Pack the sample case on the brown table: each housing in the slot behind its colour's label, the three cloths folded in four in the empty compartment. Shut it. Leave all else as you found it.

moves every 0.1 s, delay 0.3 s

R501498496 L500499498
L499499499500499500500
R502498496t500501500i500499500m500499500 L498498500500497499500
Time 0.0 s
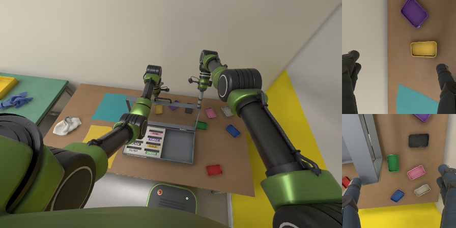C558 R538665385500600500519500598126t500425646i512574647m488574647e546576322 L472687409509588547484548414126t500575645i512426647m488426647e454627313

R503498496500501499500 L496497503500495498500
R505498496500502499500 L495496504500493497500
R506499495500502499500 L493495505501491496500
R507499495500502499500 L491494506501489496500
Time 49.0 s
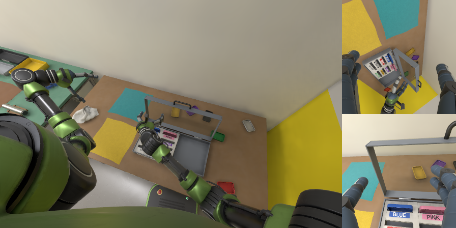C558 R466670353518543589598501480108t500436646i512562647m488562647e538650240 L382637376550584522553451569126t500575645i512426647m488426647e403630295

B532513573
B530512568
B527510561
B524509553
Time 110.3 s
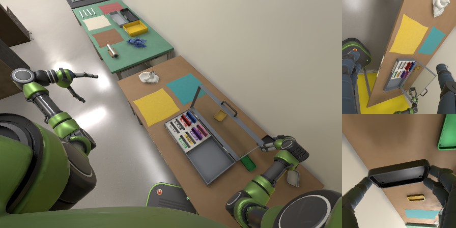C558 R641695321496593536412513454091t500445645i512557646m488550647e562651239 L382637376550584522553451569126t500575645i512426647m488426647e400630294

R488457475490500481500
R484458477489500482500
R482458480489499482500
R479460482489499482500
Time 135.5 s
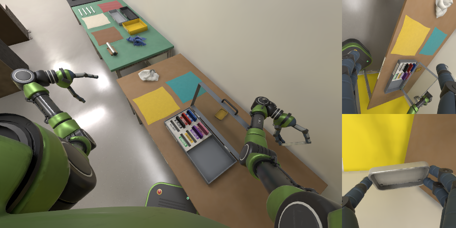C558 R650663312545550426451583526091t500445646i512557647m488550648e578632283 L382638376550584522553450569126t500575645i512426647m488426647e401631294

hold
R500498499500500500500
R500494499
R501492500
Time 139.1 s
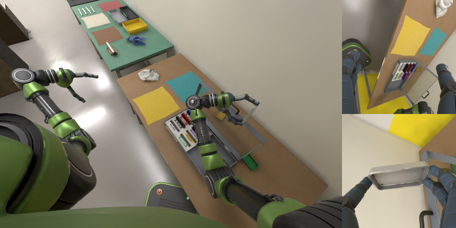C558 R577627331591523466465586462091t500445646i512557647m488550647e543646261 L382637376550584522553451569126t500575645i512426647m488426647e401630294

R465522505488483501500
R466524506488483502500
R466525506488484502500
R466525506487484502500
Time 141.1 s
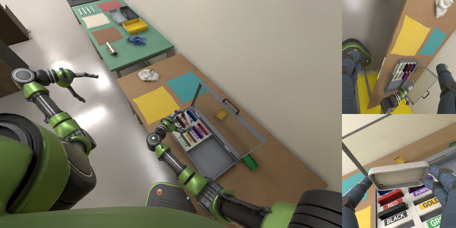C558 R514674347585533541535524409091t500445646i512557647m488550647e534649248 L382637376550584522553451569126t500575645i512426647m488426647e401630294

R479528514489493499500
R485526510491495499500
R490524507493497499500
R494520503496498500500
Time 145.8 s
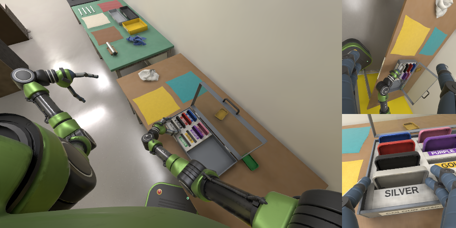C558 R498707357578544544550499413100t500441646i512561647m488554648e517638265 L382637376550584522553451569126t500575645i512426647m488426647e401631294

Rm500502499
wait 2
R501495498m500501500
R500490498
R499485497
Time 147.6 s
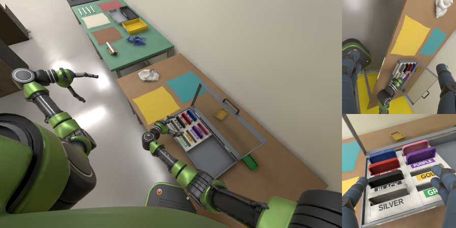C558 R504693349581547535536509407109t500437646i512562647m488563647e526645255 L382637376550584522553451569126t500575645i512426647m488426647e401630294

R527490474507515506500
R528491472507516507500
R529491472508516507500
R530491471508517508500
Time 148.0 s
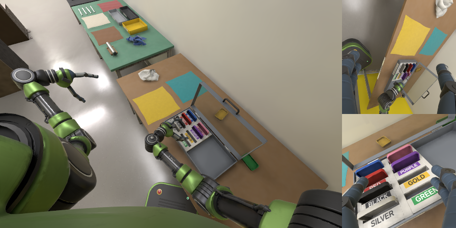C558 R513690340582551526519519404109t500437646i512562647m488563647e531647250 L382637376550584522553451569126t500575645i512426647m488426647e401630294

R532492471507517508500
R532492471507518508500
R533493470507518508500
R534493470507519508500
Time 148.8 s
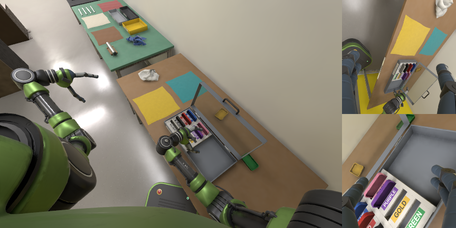C558 R535685320576565503473535410109t500437646i512562647m488563647e544651239 L382637376550584522553451569126t500575645i512426647m488426647e401630294

R535494472506520508500
R535494472507520508500
R535495473507521507500
R536495474507521507500
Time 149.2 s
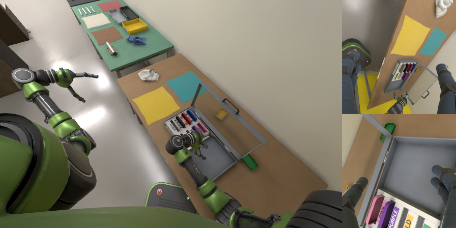C558 R547683310567574491449537423110t500436646i512563647m488563647e550652232 L382637376550584522553451569126t500575645i512426647m488426647e401630294

R536495475507521506500
R536495475507521506500
R536496476507521505500
R536496477508521505500
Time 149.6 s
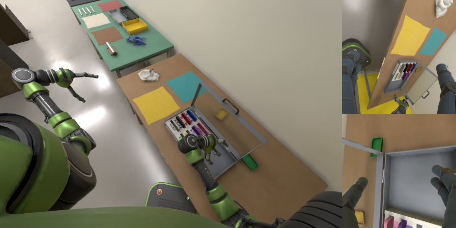C558 R561681300554582481425537445110t500436646i512563647m488563647e555651223 L382637376550584522553451569126t500575645i512426647m488426647e401630294

R535497478508521504500
R534497479508521504500
R533498480507521504500t500499500i500501500m500501500
R532498481508521504500
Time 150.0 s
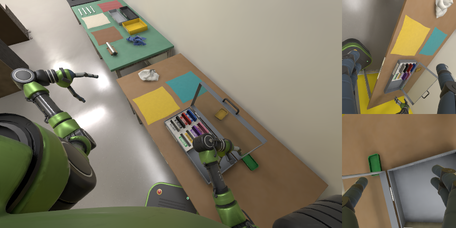C558 R573680292543587476411535470110t500436646i512563647m488563647e555651217 L382637376550584522553451569126t500575645i512426647m488426647e401630294

R532499481508521503500
R531499482508521503500
R530499483508521503500
R529500485509520503500
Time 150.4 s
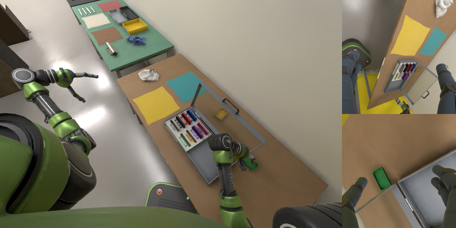C558 R583680286533591475406532494112t500435646i512564647m488564647e552650214 L382637376550584522553451569126t500575645i512426647m488426647e401630294

R528500486509520503500
R527501487509520503500
R527501487510520502500
R526502488510520502500
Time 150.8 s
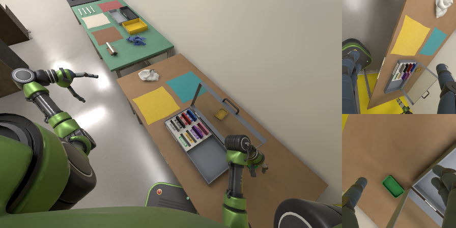C558 R593680280522595478406527521112t500435646i512564647m488564647e548650214 L382637376550584522553451569126t500575645i512426647m488426647e401630294

R525502489511520501500
R524502491511520501500
R523503491512520500500
R522504492512520500500
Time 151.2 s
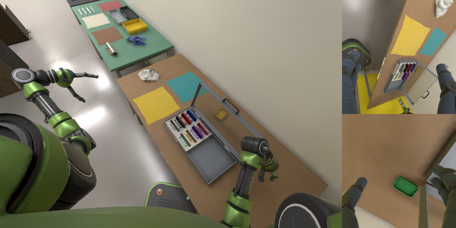C558 R602681277514598485414520547112t500435646i512564647m488564647e545651216 L382637376550584522553451569126t500575645i512426647m488426647e401630294

R520504493512519499500m500501500
R519504494512519498500
R518505495512519498500
R517505496512519498500
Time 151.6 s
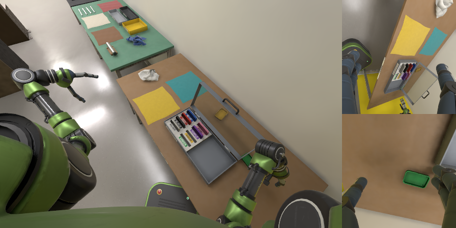C558 R610682274511599496428510569112t500435646i512564647m488564647e544651220 L382637376550584522553451569126t500575645i512426647m488426647e401630294

R515505497512518498500
R510503498508513498500
R506502498
hold
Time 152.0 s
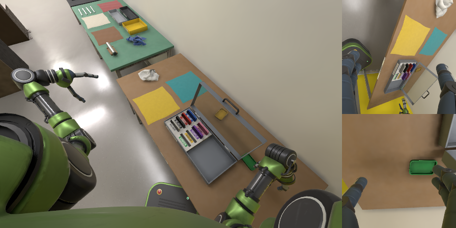C558 R616684273514598510449499586113t500435646i512564647m488565647e543651222 L382637376550584522553451569126t500575645i512426647m488426647e401630294

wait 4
R500501499
hold
hold
hold
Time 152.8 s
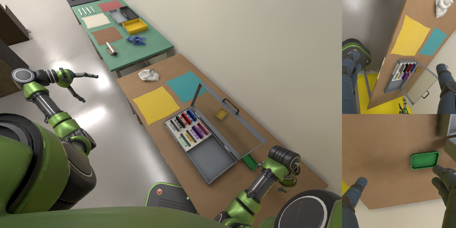C558 R618684273516598512454497589113t500435646i512564647m488565647e543651222 L382637376550584522553451569126t500575645i512426647m488426647e401630294

R505502499505506499500
R510504499509513498500t500499500i500501500
R513505499512518498500
R513505499512519498500
R513505499512520498500
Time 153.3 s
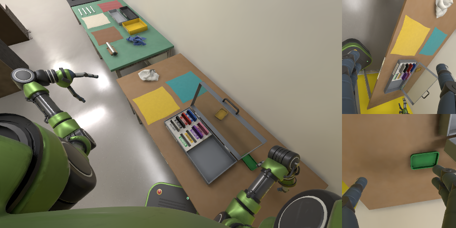C558 R618685273517598513455496589113t500435646i512564647m488565647e542651222 L382637376550584522553451569126t500575645i512426647m488426647e401630294

R512505500512520498500
R511505501512520498500
R511505501511520498500
R511505501511520498500
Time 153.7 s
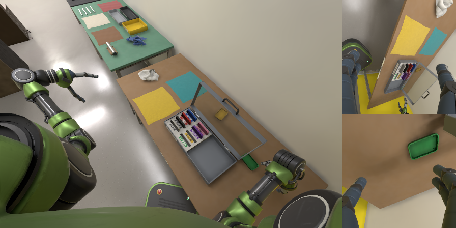C558 R622686274523595523476483596114t500434646i512565647m488565647e542651223 L382637376550584522553451569126t500575645i512426647m488426647e401630294

R511506501511520498500
R510506502511520499500
R510505502511520499500
R510504503511520499500
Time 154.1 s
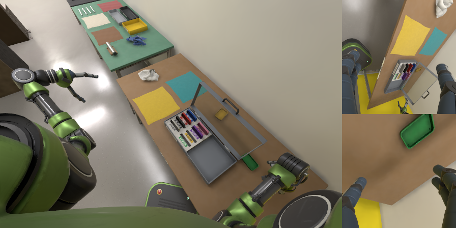C558 R626688275532590529500470595114t500434646i512565647m488565647e542651224 L382637376550584522553451569126t500575645i512426647m488426647e401630294

R510505504511520500500m500501500
R509505504510520501500
R509505504510520501500
R509505505510520501500
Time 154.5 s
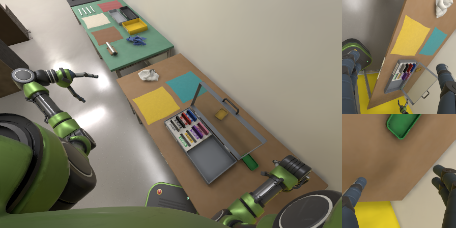C558 R630690276541586532522457588114t500434646i512565647m488565647e542651225 L382637376550584522553451569126t500575645i512426647m488426647e401630294

R509505505510521502500
R509505506510521503500
R508505506509521503500
R508506506509521504500
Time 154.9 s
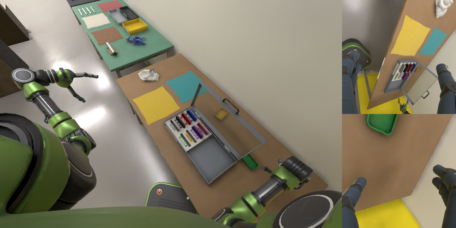C558 R633692278548582531543447573115t500434646i512565647m488566647e544651226 L382637376550584522553451569126t500575645i512426647m488426647e401630294

R508505507509521504500t500499500i500501500
R507506507508520505500
R507506507508520505500
R507506507507521506500
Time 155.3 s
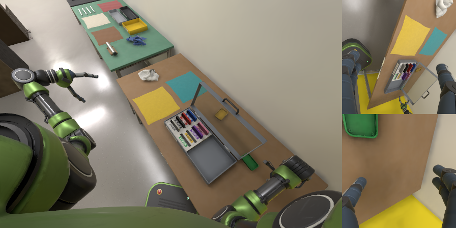C558 R636693280553580527562442553115t500434646i512565647m488566647e546652228 L382637376550584522553451569126t500575645i512426647m488426647e401630294

R507505507507521507500
R507505508506521507500
R506505508506521508500
R505506508506520508500
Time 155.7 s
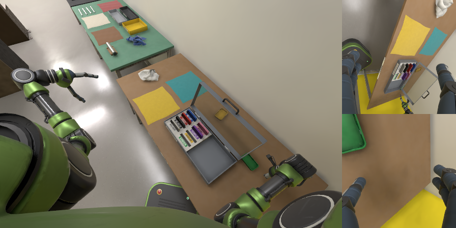C558 R638696283554581521576442529116t500432646i512566647m488566647e550652230 L382637376550584522553451569126t500575645i512426647m488426647e401630294

R504505508505520509500
R504505508504520509500
R503505509504520509500
R501505509503520510500
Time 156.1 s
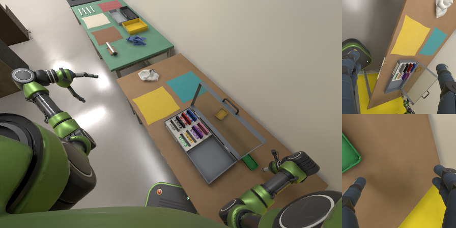C558 R640698286550586512586449501116t500432646i512566647m488566647e556652234 L382637376550584522553451569126t500575645i512426647m488426647e400630294

R500504509503520510500
R499504509503519510500
R497504509502518511500
R496504508502518511500
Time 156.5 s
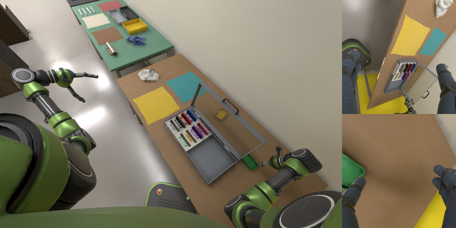C558 R641700289543590505589459480116t500432646i512566647m488566647e560651237 L382637376550584522553451569126t500575645i512426647m488426647e400630294

R494505508501517511500
R493505508500517511500
R491505508500516511500
R490506507500516510500
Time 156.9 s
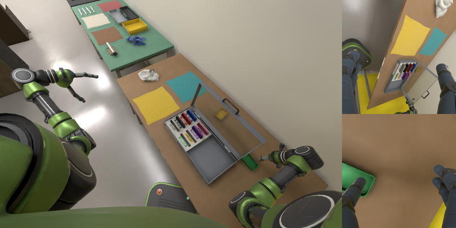C558 R640701293531595498586471458116t500432646i512566647m488566647e565650240 L382637376550584522553451569126t500575645i512426647m488426647e400630294

R489506507500515510500
R487506506499514510500
R486506506499513510500
R486507505499513509500
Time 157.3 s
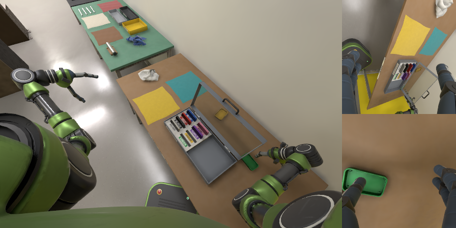C558 R636703296518598493579482441116t500432646i512566647m488566647e568649242 L382637376550584522553451569126t500575645i512426647m488426647e400630294

R487507505499512509500
R487507504498511508500
R487506504498510508500
R487506504498510507500
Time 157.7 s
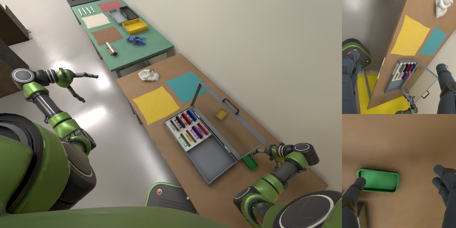C558 R631706298504599489569490429116t500432646i512566647m488566647e569649243 L382637376550584522553451569126t500575645i512426647m488426647e400630294

R488505504499509507500
R489505503499508506500
R489504502499507506500
R490503502499506505500
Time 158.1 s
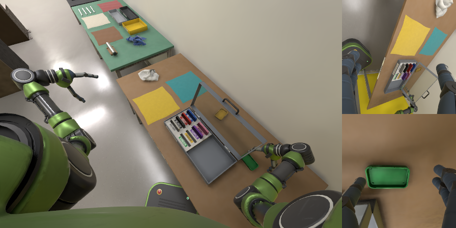C558 R625709300492599487559494419116t500432646i512566647m488566647e570649244 L382637376550584522553451569126t500575645i512426647m488426647e400630294

R492503501499506504500
R493503501499505504500
R495502501499504503500
R497501500
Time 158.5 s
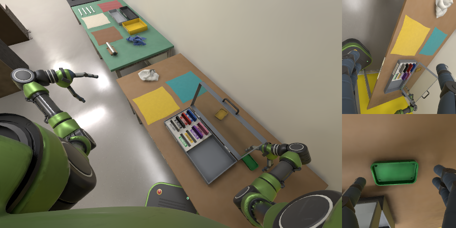C558 R622710301484598486553497415116t500432646i512566647m488566647e570649244 L382637376550584522553451569126t500575645i512426647m488426647e400630294

R499500500500501501500
hold
hold
hold
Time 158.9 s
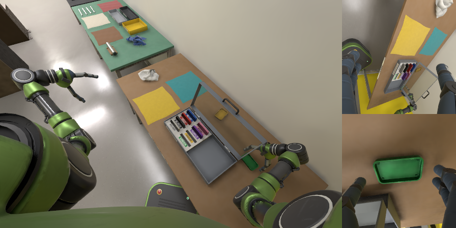C558 R619711302480597486548497413116t500432646i512566647m488566647e569649244 L382637376550584522553451569126t500575645i512426647m488426647e400630294

R500504498
R499509498
R499513498
R499514498500500499500
R499514499
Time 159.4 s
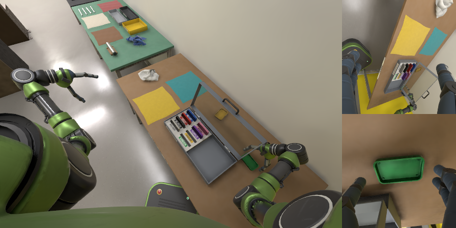C558 R619712302480597486548498412116t500432646i512566647m488566647e569649244 L382637376550584522553451569126t500575645i512426647m488426647e400630294

R500513499
R500508499
hold
hold
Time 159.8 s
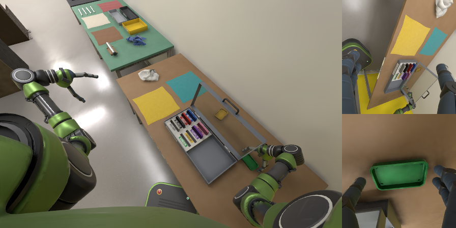C558 R619717301480597486548497412116t500432646i512566647m488566647e569649244 L382637376550584522553451569126t500575645i512426647m488426647e400630294

R500500499
hold
Rt500503500i500496500m500496500
Rt500511500i500488500m500488500
Rt500511500m500488500
Rt500510500i500489500m500489500
Rt500500499i500495500m500495500
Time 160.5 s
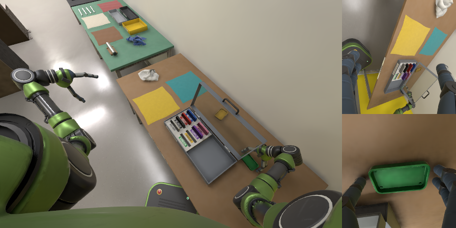C558 R619718301480597486548497412115t500433646i512565647m488565647e569649244 L382637376550584522553451569126t500575645i512426647m488426647e400630294

Rt500502500i500498500m500498500
Rt500507501i500496501m500496501
Rt500512502i500494501m500494501
Rm500493501
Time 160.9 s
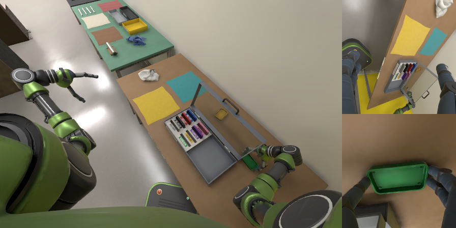C558 R619718301480597486548497412097t500441645i512555646m488555646e569649244 L382637376550584522553451569126t500575645i512426647m488426647e400630294

Rt500511501i500491501m500491501
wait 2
R501493498
R503486497
R506477497502500499500
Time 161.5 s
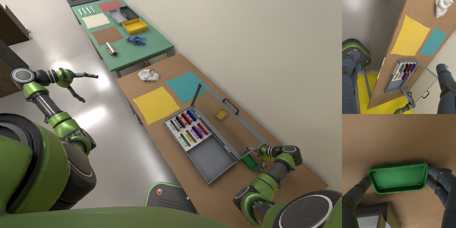C558 R619718301480597486548497412095t500443646i512556647m488555647e569649244 L382637376550584522553451569126t500575645i512426647m488426647e400630294

R511470498505499498500i500488500m500496500
R518465500509499495500t500510500i500486500
R524463502512498492500
R526463504514498490500
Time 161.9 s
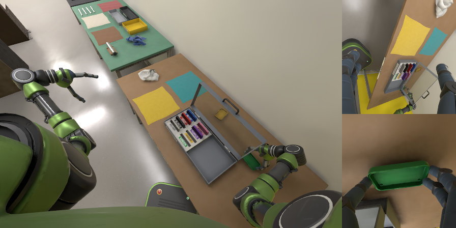C558 R620713301481597487548498412091t500445646i512557647m488549647e569649243 L382637376550584522553451569126t500575645i512426647m488426647e400630294

R525462505515497488500
R521463507514497486500
R517463508514497484500
R513464508513497483500
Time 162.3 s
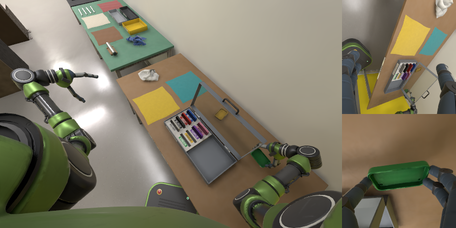C558 R628700303491600502550506414091t500445645i512557646m488549647e569649242 L382637376550584522553451569126t500575645i512426647m488426647e400630294

R510464508513497483500
R508464508512496483500
R507463509512496484500
R506463509512496484500
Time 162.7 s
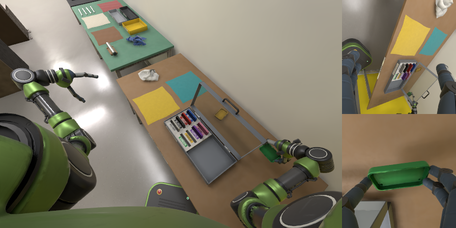C558 R635687306510598518555510417091t500445645i512557646m488549647e566650239 L382637376550584522553451569126t500575645i512426647m488426647e400630294

R505463509513496483500
R504464508512496483500
R502465507512496483500
R501465508511497482500
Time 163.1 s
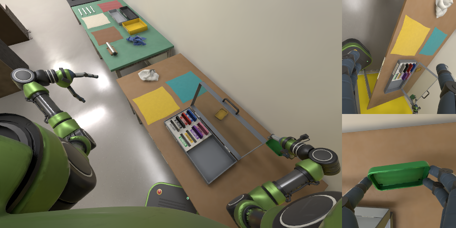C558 R637673310528590533561510422091t500445645i512557646m488549647e562651237 L382637376550584522553451569126t500575645i512426647m488426647e400630294

R499465508511497482500
R499464508511497482500
R498464507511497482500
R498463507511497482500
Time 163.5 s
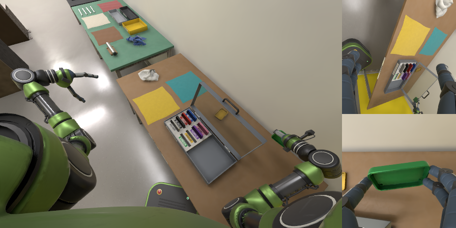C558 R638661314544576547567507426091t500445645i512557646m488549647e557652234 L382637376550584522553451569126t500575645i512426647m488426647e400630294

R497464507511497482500
R498463508511497482500
R498464508511497482500
R498465507510498483500
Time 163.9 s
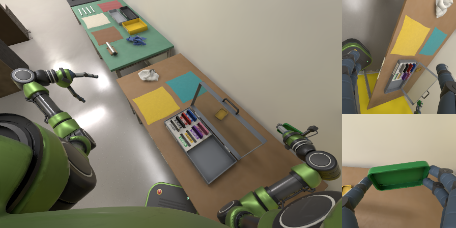C558 R638647317557558558570501429091t500445645i512557646m488549647e553652232 L382637376550584522553451569126t500575645i512426647m488426647e401630294

R498467506509498484500
R497470505508498485500
R498474504507498487500
R499479503506499490500
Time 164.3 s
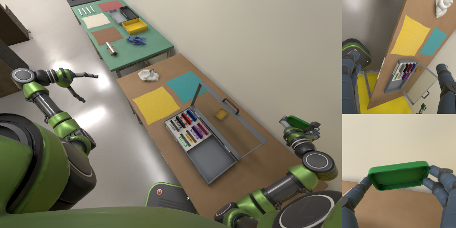C558 R637632321566534566572494431091t500445645i512557646m488549647e549652229 L382637376550584522553451569126t500575645i512426647m488426647e401630294

R499484502504500493500
R499491501503500496500
hold
R501499499
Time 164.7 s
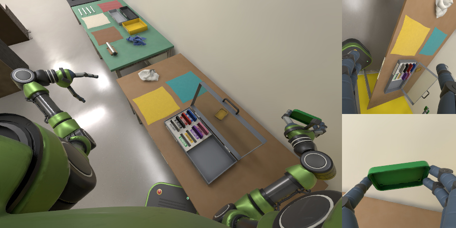C558 R636624323569520569572489432091t500445645i512557646m488549647e548652229 L382637376550584522553451569126t500575645i512426647m488426647e401630294

hold
hold
B500502499
B500506494
B501511487
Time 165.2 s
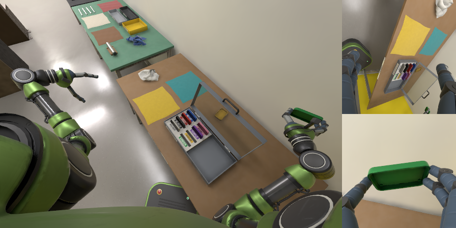C558 R636623323569518570572489431091t500445645i512557646m488549647e548652229 L382637376550584522553451569126t500575645i512426647m488426647e401630294

B502517481
B503524475
B503529468
B503534462
